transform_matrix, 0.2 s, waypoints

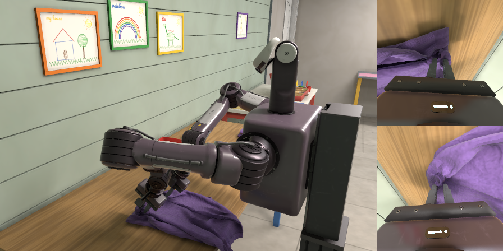R 511 -28 818, 51 18 -84, -85 -1 -52, 16. L 520 91 819, 52 -17 -84, 85 0 53, 16. Base. Camera -161 885 1486, 49 -81 -31, -86 -52 0
right matrix: 0.099 -0.853 0.513 0.511 -0.984 -0.008 0.177 -0.028 -0.146 -0.522 -0.840 0.818; gripper: 0.016
left matrix: 0.093 0.850 0.519 0.520 0.985 -0.002 -0.174 0.091 -0.147 0.527 -0.837 0.819; gripper: 0.016
base: 0.000 0.000 0.000

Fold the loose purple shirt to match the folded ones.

right matrix: 0.073 -0.896 0.438 0.486 -0.989 -0.007 0.151 -0.041 -0.132 -0.444 -0.886 0.858; gripper: 0.034
left matrix: 0.067 0.893 0.445 0.493 0.989 -0.001 -0.146 0.100 -0.130 0.450 -0.883 0.858; gripper: 0.034
base: 0.001 0.000 0.000
